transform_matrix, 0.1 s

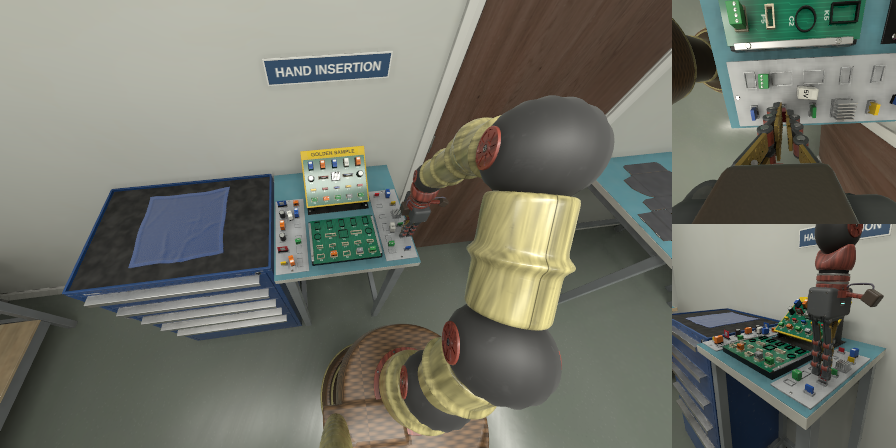R 505 -104 45, 0 0 -100, 100 5 0, 5. Camera 49 185 819, 55 -4 -84, -8 -100 0
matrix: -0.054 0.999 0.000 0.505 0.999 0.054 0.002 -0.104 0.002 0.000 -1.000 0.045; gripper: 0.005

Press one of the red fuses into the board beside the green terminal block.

matrix: -0.054 0.999 -0.003 0.501 0.999 0.054 0.002 -0.087 0.003 -0.003 -1.000 0.075; gripper: 0.000
